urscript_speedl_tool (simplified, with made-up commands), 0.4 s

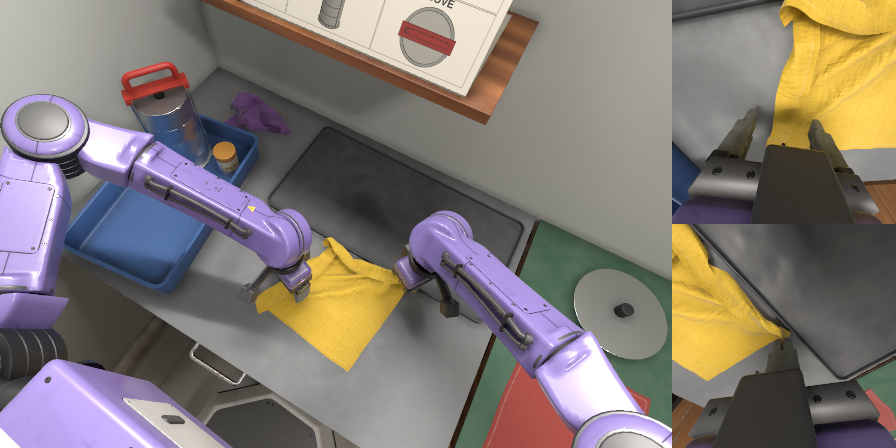R 180 744 246, 0 100 0, 88 0 47, 2. L -66 769 258, -2 100 1, 65 2 -76, 75. Base. Camera 798, 4 89 45, 100 -4 0

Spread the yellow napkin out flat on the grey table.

right: speedl(in_tool([0.000, 0.000, 0.000, 0.00, 0.00, 0.00]), a=5)
right: rq_move(255)
left: speedl(in_tool([0.001, -0.001, 0.016, 0.00, 0.00, 0.00]), a=5)
left: rq_move(51)
set_base([0.000, 0.000, 0.000])
